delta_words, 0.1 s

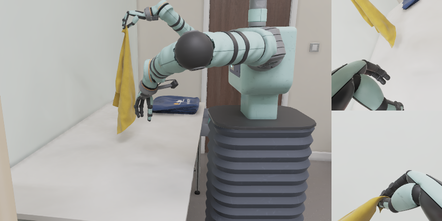R -195 -14 1511, -62 79 3, -78 -62 5, 0, tips 11 35 104, 18 39 104, 3 38 105. L -76 304 1081, 1 100 0, 56 -1 -83, 49, tips 12 -9 105, 18 -70 105, 3 -70 105. Base. Camera 1359, 0 25 97, 100 0 0

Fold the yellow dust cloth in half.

R right 1 up 1 near 1 tipaway 0t508539473i496475483m502486490 L near 1 tipaway 0 open 1t500500500i500499500m500499500 B487454456
